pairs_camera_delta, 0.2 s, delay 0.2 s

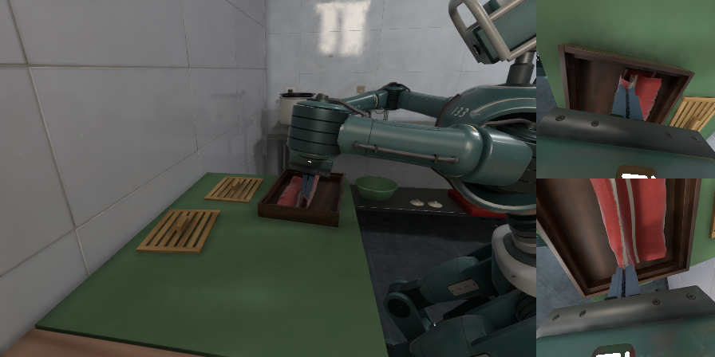R 175 -31 1021, -12 91 40, -95 -22 22, 3. L 107 45 818, -12 91 39, -94 -23 24, 2. Base. Camera 398, -2 -94 -35

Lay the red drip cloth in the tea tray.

R: position x=+38 y=+34 z=+0 rotation rx=+0.5 ry=-0.8 rz=+2.2 grip=+2 | L: position x=+38 y=+34 z=+0 rotation rx=+0.8 ry=-0.6 rz=+2.6 grip=-1 | base forward=+0 left=+0 turn_left=+0.0
